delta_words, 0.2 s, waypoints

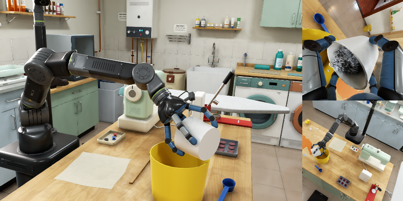R 143 307 699, 63 62 -46, -34 -31 -89, 114, tips 0 -66 147, 63 0 147, -1 64 146, -61 2 146. Camera 529, 1 27 96, 100 -3 0

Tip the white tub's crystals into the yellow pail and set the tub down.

R left 1 up 1 away 9 tipnear 10 ccw 6 close 15t500515500i477499498m501474498r522498499
